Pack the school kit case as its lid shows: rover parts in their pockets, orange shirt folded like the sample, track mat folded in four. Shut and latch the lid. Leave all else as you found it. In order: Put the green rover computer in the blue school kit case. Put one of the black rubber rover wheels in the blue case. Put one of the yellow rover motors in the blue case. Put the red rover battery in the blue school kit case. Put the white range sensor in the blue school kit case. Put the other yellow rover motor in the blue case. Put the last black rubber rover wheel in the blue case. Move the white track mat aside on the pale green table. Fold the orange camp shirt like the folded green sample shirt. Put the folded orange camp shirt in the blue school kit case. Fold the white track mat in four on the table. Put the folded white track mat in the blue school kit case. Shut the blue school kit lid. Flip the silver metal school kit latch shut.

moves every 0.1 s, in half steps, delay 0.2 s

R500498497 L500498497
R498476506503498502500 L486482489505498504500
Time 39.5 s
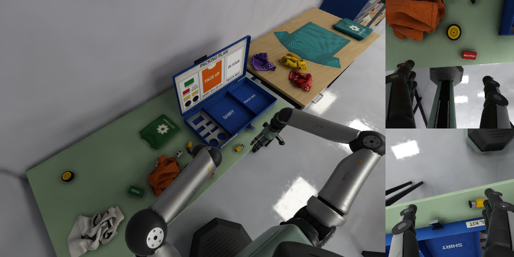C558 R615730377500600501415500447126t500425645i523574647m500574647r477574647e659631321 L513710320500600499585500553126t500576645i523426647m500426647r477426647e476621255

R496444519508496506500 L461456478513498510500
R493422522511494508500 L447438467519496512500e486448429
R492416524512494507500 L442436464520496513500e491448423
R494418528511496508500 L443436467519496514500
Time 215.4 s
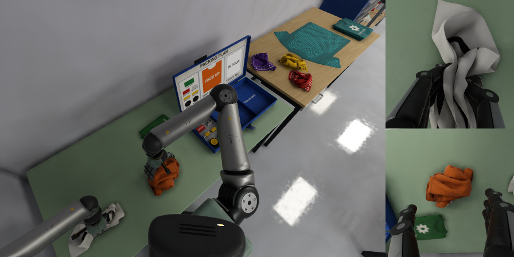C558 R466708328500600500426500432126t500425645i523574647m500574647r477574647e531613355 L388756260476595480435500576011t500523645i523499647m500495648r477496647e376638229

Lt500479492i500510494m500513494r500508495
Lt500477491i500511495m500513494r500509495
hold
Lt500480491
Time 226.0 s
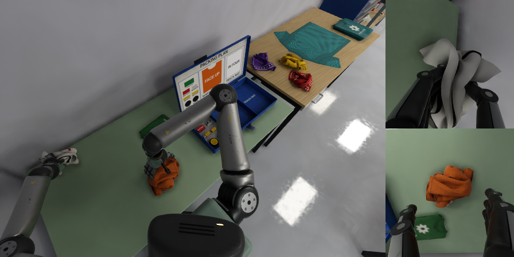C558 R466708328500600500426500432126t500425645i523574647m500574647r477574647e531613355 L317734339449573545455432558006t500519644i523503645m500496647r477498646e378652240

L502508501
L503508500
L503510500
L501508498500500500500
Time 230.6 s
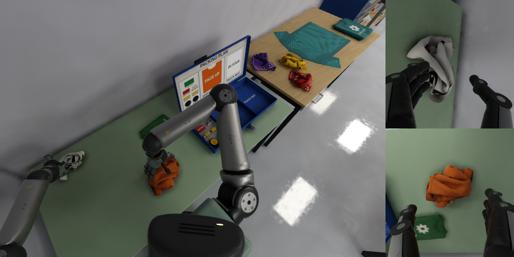C558 R466708328500600500426500432126t500425645i523574647m500574647r477574647e531613355 L322729334450574545454433558078t500549645i523453647m500453647r477453647e375648232

L547452468490508500500t500505500i500495500m500495500r500495500e499460472
L563466460482516497500t500507500i500493500m500493500r500493500e501460476
L571476456478518496500e503464480
L571476456478518496500e505466484
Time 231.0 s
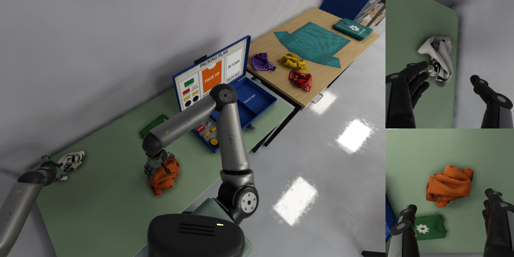C558 R466708328500600500426500432126t500425645i523574647m500574647r477574647e531613355 L332719327453577543457437565086t500552645i523449647m500449647r477449647e375638224

L571476459478520496500
L573476457478520496500
L571474459478518496500
L573476457475518496500
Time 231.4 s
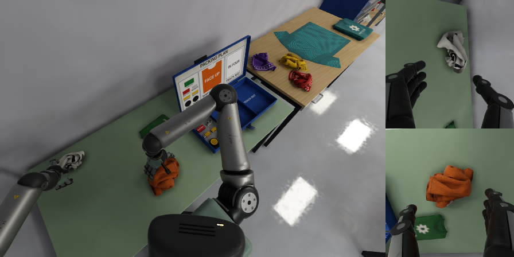C558 R466708328500600500426500432126t500425645i523574647m500574647r477574647e531613355 L348714317461584537466450580092t500555645i523446647m500446647r477446647e375631219

L573476457475520496500
L574476458478520496500e514466501
L573476460478518496500
L567478461478518496500
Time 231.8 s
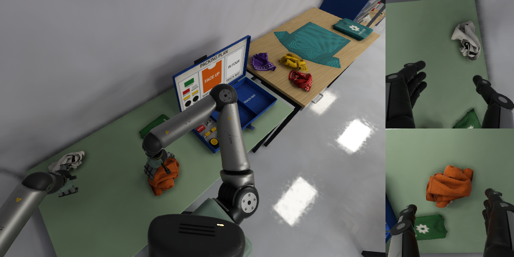C558 R466708328500600500426500432126t500425645i523574647m500574647r477574647e531613355 L361709309467590528476463590092t500555645i523446647m500446647r477446647e377626217

L544486475
L516494492494504498500
hold
hold
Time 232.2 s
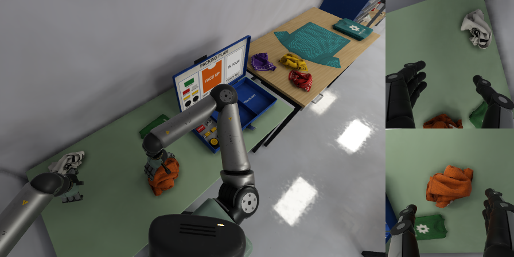C558 R466708328500600500426500432126t500425645i523574647m500574647r477574647e531613355 L373706302471593521485474596092t500555645i523446647m500446647r477446647e379620217

hold
hold
L504498498
L506500499
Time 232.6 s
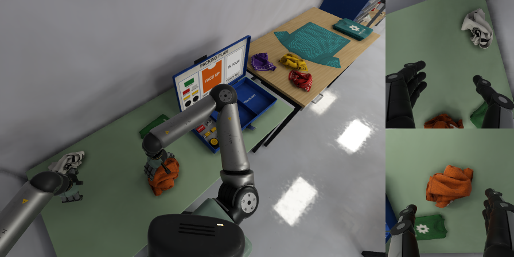C558 R466708328500600500426500432126t500425645i523574647m500574647r477574647e531613355 L372706302471594520485475596092t500555645i523446647m500446647r477446647e380620217

hold
hold
hold
R516522519500488500500t500504500i500496500m500496500r500496500 L501498498
R529544542500478500500t500507500i500493500m500493500r500493500
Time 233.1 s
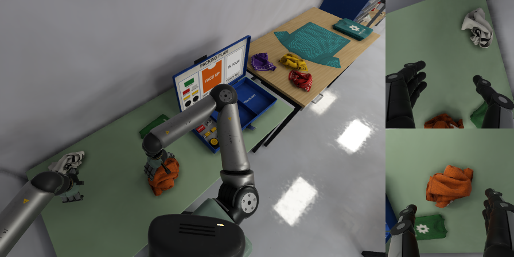C558 R466708328500600500426500432126t500425645i523574647m500574647r477574647e531613355 L373706302471594520485475596092t500555645i523446647m500446647r477446647e380620218

R534554551499474502500t500510500i500490500m500490500r500491500
R533552553499474502500t500511500i500490500m500490500r500490500
R534552551500474500500t500509500i500490500m500490500r500490500e527528518
R531550549500474500500t500507500i500490500m500490500r500490500
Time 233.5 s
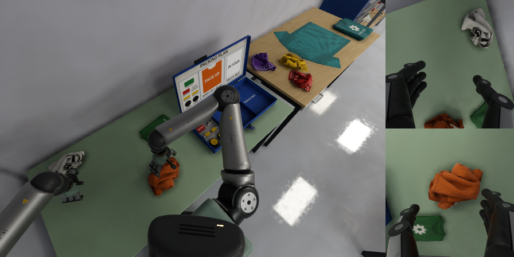C558 R471718337500600500438500421114t500433645i523565647m500565647r477565647e538620360 L373706302471594520485475596092t500555645i523446647m500446647r477446647e380620218

R532552547500474500500t500506500i500490500m500489500r500490500
R531548546502476501500t500506500i500490500m500489500r500489500
R519528527502484501500t500507500i500490500m500489500r500489500
R507508508t500508500i500490500m500496500r500490500
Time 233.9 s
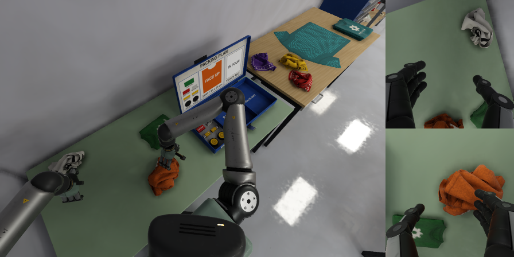C558 R478730348500600499455500411092t500442646i523552647m500552647r477552647e544626363 L373706302471594520485475596092t500555645i523446647m500446647r477446647e379620218

Rt500508500i500496500m500496500r500496500
Rt500509500i500496500m500496500r500497500
Rt500499500i500500499m500499500r500499500
Rt500501500i500496500m500498500r500496500
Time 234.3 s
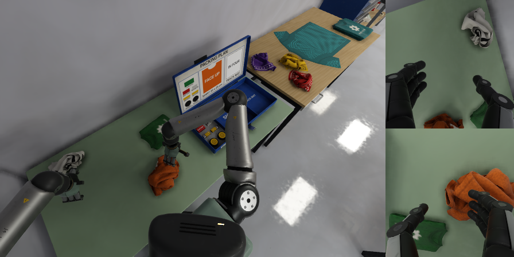C558 R479732351500600500459500409077t500450646i523543647m500544647r477543647e544627363 L373706302471594520485475596092t500555645i523446647m500446647r477446647e379620218

Ri500499500r500499500
Rt500504499m500498500
Rt500505500
Rt500505500i500499500r500500499
R501500496500490500500t500507500i500496500m500495500r500496500
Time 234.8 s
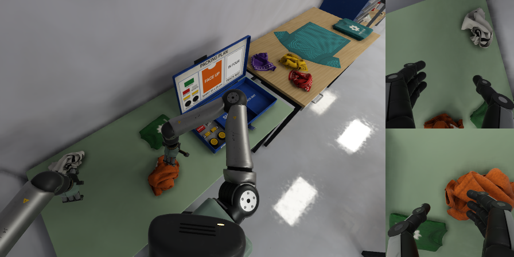C558 R479732351500600500459500409070t500454645i523541647m500541647r477541647e544627363 L373706302471594520485475596092t500555645i523446647m500446647r477446647e379620218

R498502493500478500500t500509500i500495500r500495500
R497504490500470500500t500510500i500495500m500495500r500495500
R497504490500468500500t500505500i500495500m500495500r500495500e494514505
R497504490500468500500t500505500i500495500m500495500r500495500e495518506
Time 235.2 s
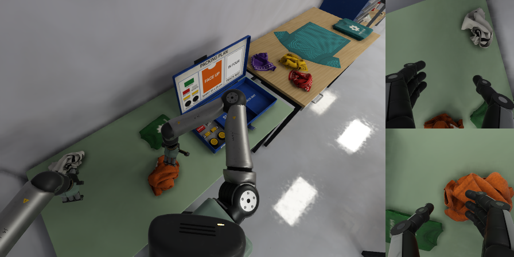C558 R479733350500600500472500404058t500462645i523537647m500537647r477537647e543627363 L373706302471594520485475596092t500555645i523446647m500446647r477446647e379620218

R497504490500468500500t500504499i500497500m500497500r500497500e490510503
R497504490500468500500t500501500i500499500r500499500e490500500
R497504490500468500500t500501500i500499500m500499500r500499500e488498499
R497502490500468500500e490498500
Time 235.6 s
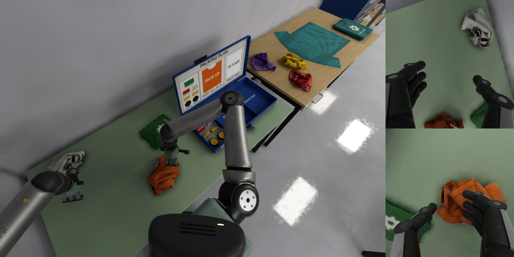C558 R478734348500600500497500400049t500466645i523533647m500533647r477533647e542629364 L373706302471594520485475596092t500555645i523446647m500446647r477446647e380620218

R497502490500470500500e490498500
R497504490499470502500e493498500
R497504490499468502500
R497504490500468500500
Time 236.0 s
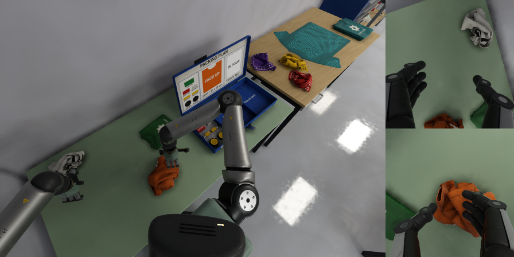C558 R477735347500600500518500402048t500466645i523532647m500533647r477532647e540629363 L373706302471594520485475596092t500555645i523446647m500446647r477446647e380620218

R498504489500468500500
R497504490500470500500
R497504490500470500500
R497502490500468500500
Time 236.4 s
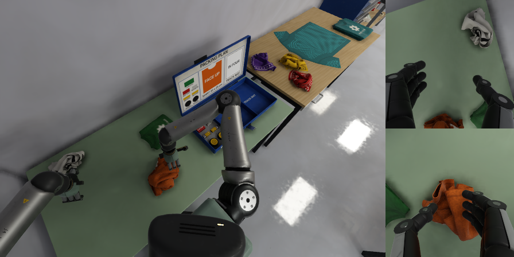C558 R476736344500600500544500410048t500467645i523532647m500532647r477532647e538629363 L373706302471594520485475596092t500555645i523446647m500446647r477446647e380620218

R499502492500468500500
R499506494500478500500
R500508497
R500510497
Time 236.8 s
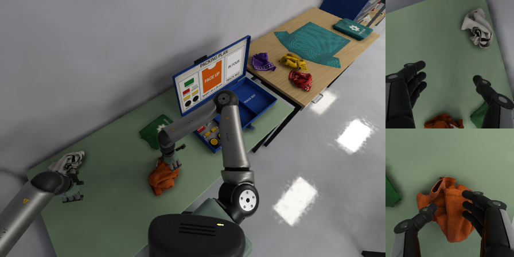C558 R475737343500600500562500422048t500467645i523532647m500532647r477532647e536629363 L373706302471594520485475596092t500555645i523446647m500446647r477446647e380620218

R501510498
R501510498
R501510498
R502510497
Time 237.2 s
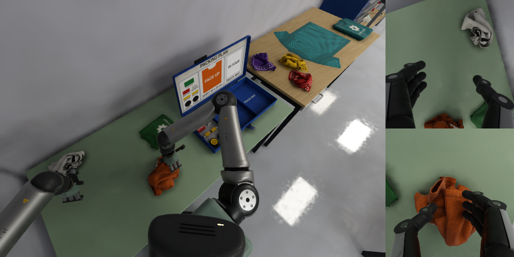C558 R475740343500600500563500422048t500467645i523532647m500532647r477532647e535630363 L373706302471594520485475596092t500555645i523446647m500446647r477446647e380620218

R503508500
R503508500
R501510498
R501510498
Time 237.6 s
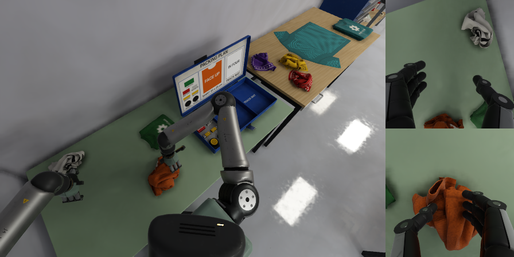C558 R475742343500600500563500422048t500467645i523532647m500532647r477532647e535632364 L373706302471594520485475596092t500555645i523446647m500446647r477446647e380620218

R501510498
R501510498e499516504
R501510498e502520507
R501510498
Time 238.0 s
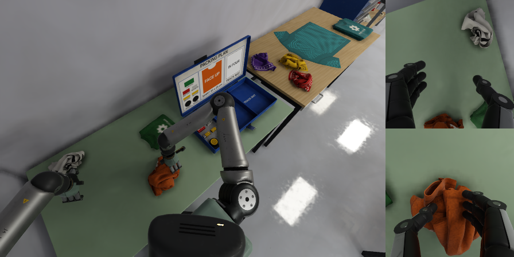C558 R475745343500600500563499422048t500467645i523532647m500532647r477532647e534634364 L373706302471594520485475596092t500555645i523446647m500446647r477446647e380620218

R501510498
R501510498
R501510498
R501510498
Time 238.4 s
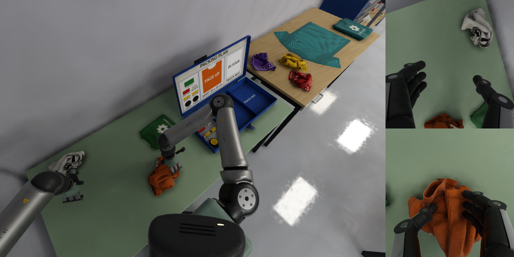C558 R475747343500600500563500422048t500467645i523532647m500532647r477532647e534636365 L373706302471594520485475596092t500555645i523446647m500446647r477446647e380620218

R501508498
R501504498
hold
hold
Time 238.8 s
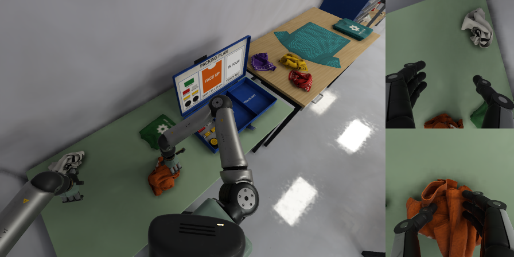C558 R475749343500600500563500422048t500467645i523532647m500532647r477532647e533638365 L373706302471594520485475596092t500555645i523446647m500446647r477446647e380620218

Rt500501500i500499500m500499500r500499500
Rt500505500i500495500m500495500r500495500
Ri500494500m500494500
Rt500506500i500494500m500494500r500495500
Rt500506500i500494500m500494500r500495500
Rt500506500i500494500m500494500r500495500
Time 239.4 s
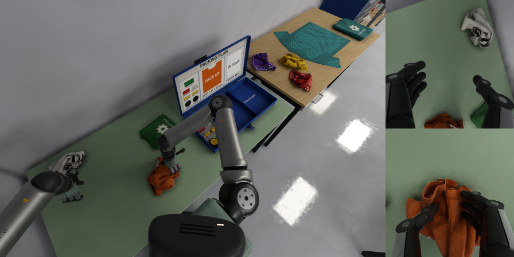C558 R475749343500600500563500422039t500471645i523527647m500527647r477528647e533638365 L373706302471594520485475596092t500555645i523446647m500446647r477446647e380620218

Rt500506500i500494500m500494500r500495500
Rt500506500i500494500m500494500r500495500
Rt500506500i500494500m500494500r500495500
Rt500506500i500494500m500494500r500494500
